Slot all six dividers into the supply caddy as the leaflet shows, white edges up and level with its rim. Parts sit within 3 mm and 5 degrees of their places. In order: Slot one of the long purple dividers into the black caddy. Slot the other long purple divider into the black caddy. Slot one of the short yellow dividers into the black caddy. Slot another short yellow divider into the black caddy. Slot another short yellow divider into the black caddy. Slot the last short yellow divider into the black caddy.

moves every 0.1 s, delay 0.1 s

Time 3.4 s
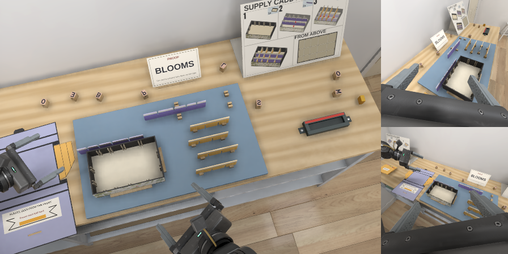C568 R491706285446555563565480573110e588682232 L397748330561546564561524425110e305742261

hold
B505500496
B518500486
B533499475
L503503506 B542499468
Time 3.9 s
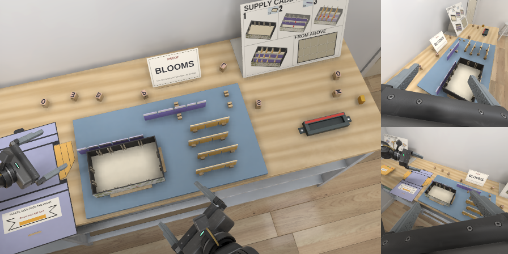C568 R496705289449555566568479570110e591682233 L404747338564545562558525423110e310742274

B541499470
B531499477
B514500489
hold
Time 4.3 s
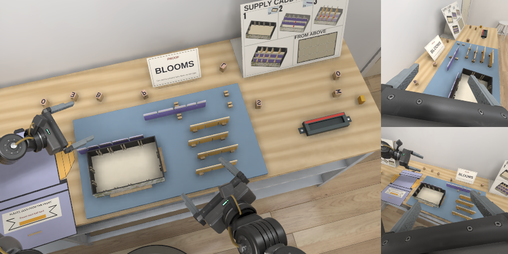C568 R507707302453556568573481566110e597682236 L418749357568547557552524418110e319742296

hold
L498499499
hold
hold
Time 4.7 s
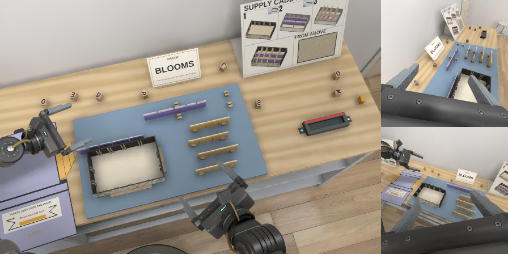C568 R506706300453555569572480566110e596682236 L417748355568546558553524419110e318742295

hold
hold
hold
hold
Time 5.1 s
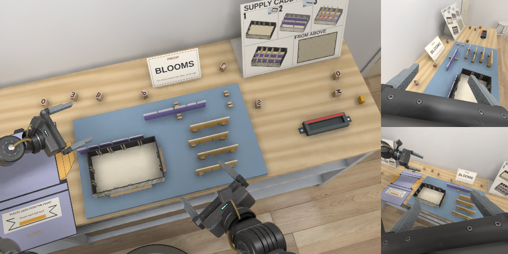C568 R505706299453555569572480566110e596682236 L417748354568546558553525419110e318742295

hold
L511505505498501500460
L522511511497502501460
L536519519495504502460
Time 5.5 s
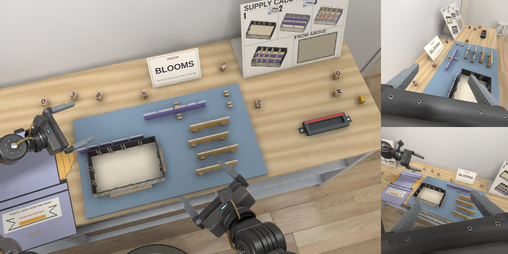C568 R505706299453555569572480566110e596682236 L421750357568547556551523417099e323745301

L546525525493505503460
L553528528492506503460
L554528528493506503460
L554528527493506503470e550505535
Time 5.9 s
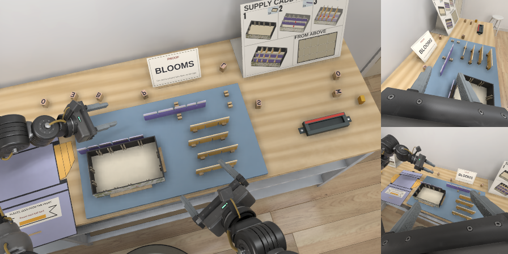C568 R506706300453555569572480566110e596682236 L442761368571555544543516411041e344754321

L554529528493506504500e550500531
L552528529493506504500
L553529528493506504500
L554529529493506504500
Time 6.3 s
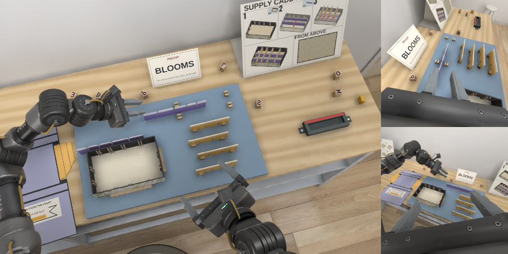C568 R506706300453555569572480566110e596682236 L465773380571564531534508406026e367754333

L552529528493506504500
L546532525494506504500
L537535520496505504500
L522533513498502502500
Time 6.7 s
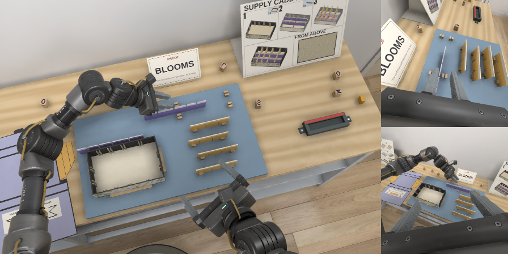C568 R506706300453555569573480566110e596682236 L484787390569570518524501403026e391752339

L509529506e515514499
L500517502500500500500e504513497
L498507501500500500500
hold
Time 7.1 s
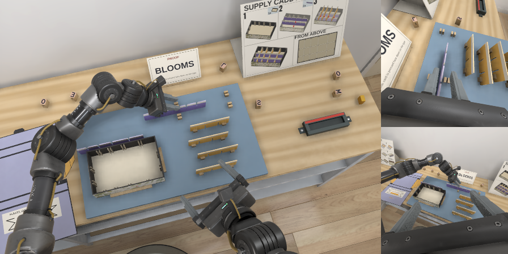C568 R505706300453555569572480566110e596682236 L486794391569571517524500403026e396756338

hold
L500510500
L499521501
L498526501500499500500
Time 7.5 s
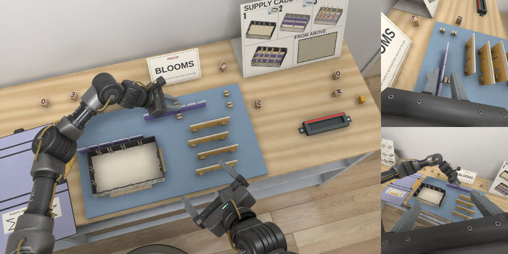C568 R506706299453555569572480566110e596682236 L486799391568571517524500403026e396758338

L499520501
L500512499
hold
hold
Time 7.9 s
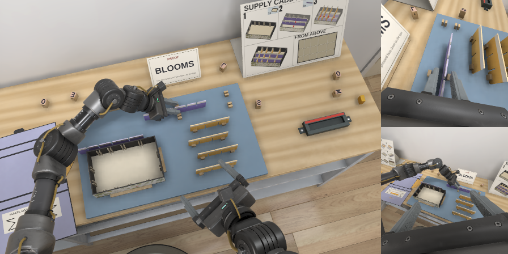C568 R506706300453555569572480566110e596682236 L486804391569571517525500403026e395761337

L499500500500500500474
hold
hold
hold
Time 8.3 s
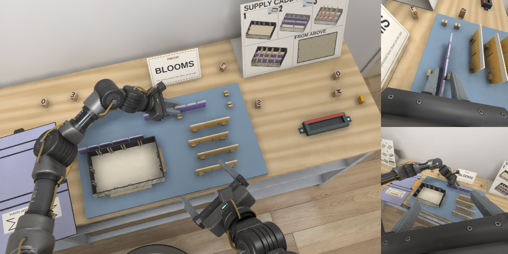C568 R506706300453555569572480566110e596682236 L486805391569571517525500403012e395761337

hold
hold
hold
hold
L500487500
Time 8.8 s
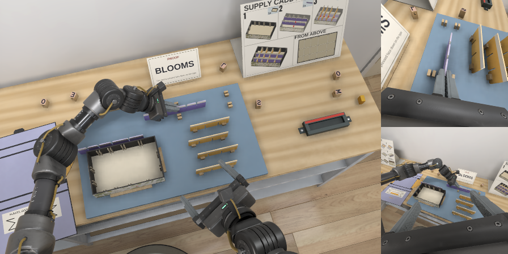C568 R506706300453555569572480566110e596682236 L486805391569571517525500403002e395761337

L500472500
L500456500
L500448500500499500500
L499453502500494500500
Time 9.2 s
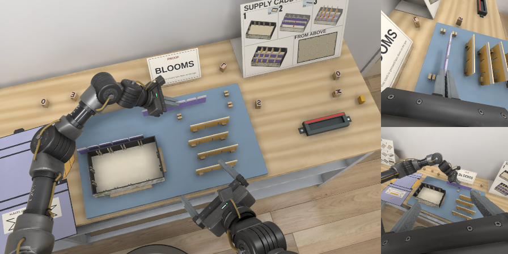C568 R506706300453555569572480566110e596682236 L486789391568571518525500403002e395753339

L497466504500488500500
L496483505500487500500
L496494505500487500500
L495499504500484500500
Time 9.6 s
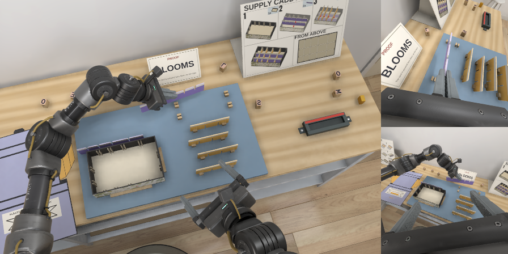C568 R506706300453555569572480566110e596682236 L485780393564571530542500409002e394749339

L493500503500479500500
L489500499500473500500
L486500495500469500500
L484500487500467501500e504486503
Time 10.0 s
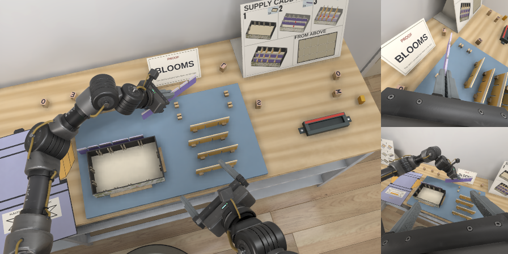C568 R506706300453555569572480566110e596682236 L480780393549571551572500430002e393752339

L484500481499467501500e510469506
L484499480500470501500e516455506
L485499480499474501500e521436503
L482500481499474501500e527421497
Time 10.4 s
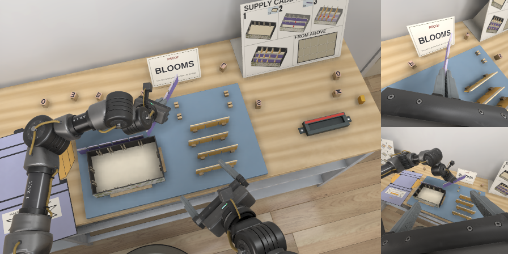C568 R506706300453555569572480566110e596682236 L474780385524571566594499466002e398735340

L476500483498471501500e537417489
L471501484498468501500e546425481
L468499486499466501500e549439477
L468498489499468502500e544456477
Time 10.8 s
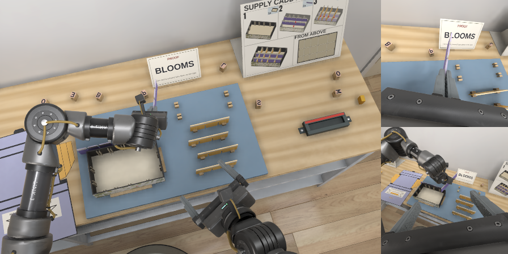C568 R506706300453555569572480566110e596682236 L464780378495571570600499509002e414705334

L472498493499472501500e535471481
L478499495499478501500e527480484
L484499497499484501500e520486488
L486499496500485500500e517489489
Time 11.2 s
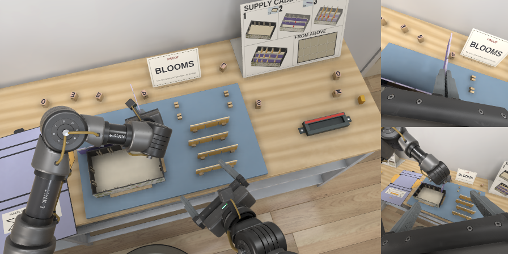C568 R506706300453555569572480566110e596682236 L454780376472572564592500540002e426695327

L483500492500481500500e519491488
L480500485499476500500e524490485
L479500475499471500500e529490482
L480499466500467500500e530490480
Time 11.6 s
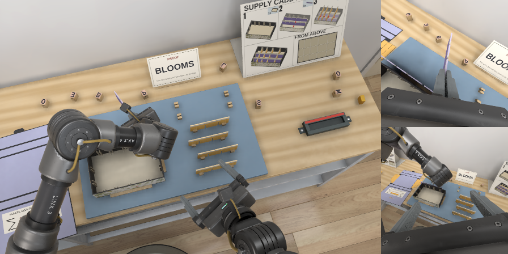C568 R506706300453555569572480566110e596682236 L446780370453572551574500568002e435691321

L483499459499466500500e529491479
L487499455499466500500e524495483
L490500452499466500500e518497487
L493500451499466500500e512499492
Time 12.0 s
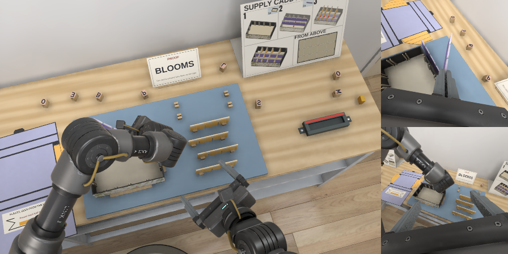C568 R506706300453555569572480566110e596682236 L440780352435572524533499594002e445689314

L497500449499466500500e508498493
L501502450499468500500e505498494
L504506456499472499500e501500499
L504511465499477499500
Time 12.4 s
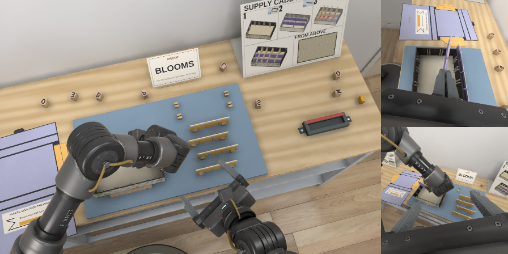C568 R506706300453555569572480566110e596682236 L440781333432573493489499599002e447688312

L502519479499486499500
L501522491499494500500
L501514498499498500500
L501504499
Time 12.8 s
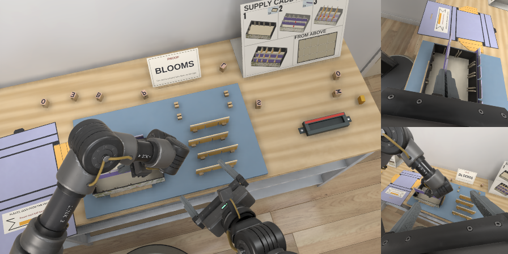C568 R506706300453555569572480566110e596682236 L441788327433573483476500597002e446693316

hold
hold
hold
hold
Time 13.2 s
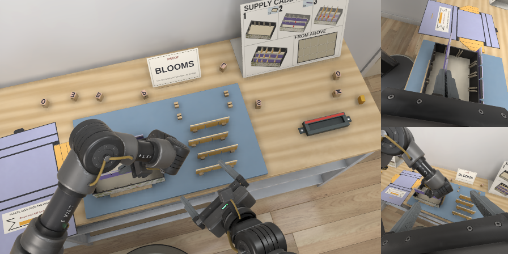C568 R506706300453555569572480566110e596682236 L441788327434573483476500597002e446693317

L499502500
L499503500
L499505500
L500505501
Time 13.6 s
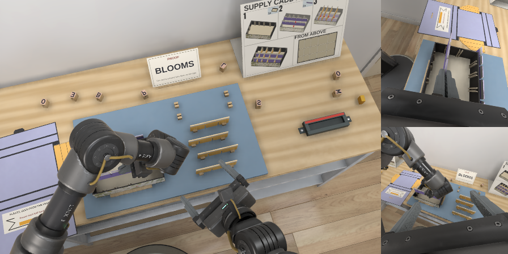C568 R506706300453555569572480566110e596682236 L441789327434573483476500597002e445694317

L500505501
L500504500
L499504499
L498504499
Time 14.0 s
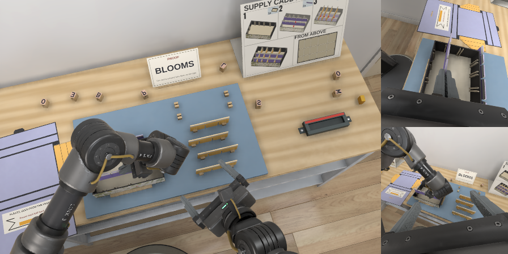C568 R506706300453555569572480566110e596682236 L441791327433573483476500597002e446696318

L498504499
L499504500500500501500
L500504500500500502500
L501504500499500503500
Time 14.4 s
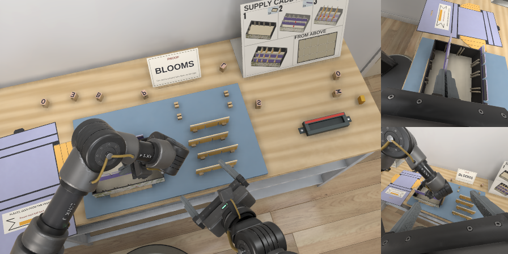C568 R506706300453555569572480566110e596682236 L440793327433572483476500597002e447698318

L501503500
hold
hold
L500508500
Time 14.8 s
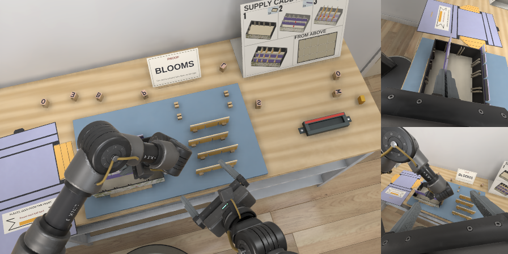C568 R506706300453555569572480566110e596682236 L441793327431571483476500597002e448699318

L500516500
L500520500
L500519500501500500500
L500515500
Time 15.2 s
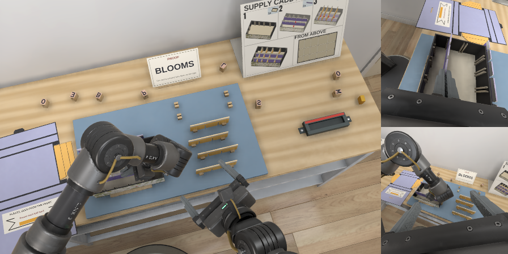C568 R506706300453555569572480566110e596682236 L441801327431570483476500597002e449705320

L500510500
L500505500
L500503500500500500512
hold
